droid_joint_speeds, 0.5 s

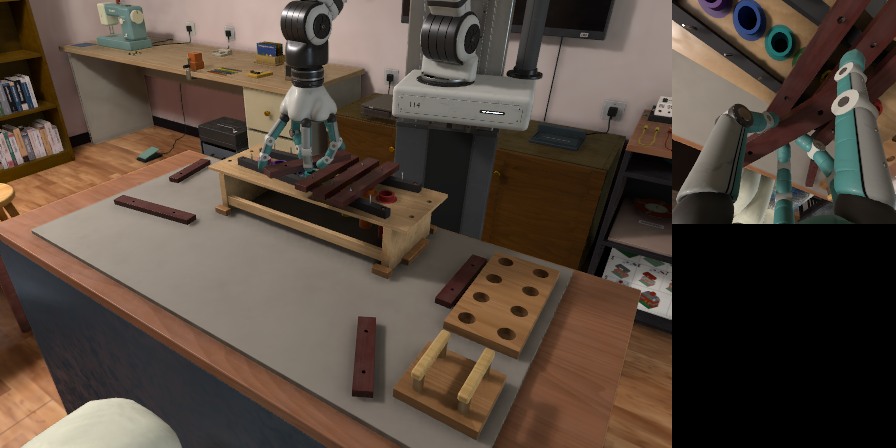R joints 22 20 112 0 47 -76, 512 -180 202, 0 -1 -100, 58 82 0, 30, tips 0 -24 146, 95 -31 143, 13 19 146, -13 18 146, -88 -29 145. Torso joints 711. Base. Camera 1327 190 571, -81 -31 -50, -36 93 0

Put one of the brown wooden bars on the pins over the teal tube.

[0.27, -0.23, 0.38, 0.00, -0.16, -0.91, 0.91, 0.000, 0.000, 0.000, 0.000, 0.000, 0.000, 0.000, 0.000, 0.000, 0.000, 0.000, 0.000, 0.000, 0.000, 0.000, 0.000, 0.000, 0.000, 0.000]
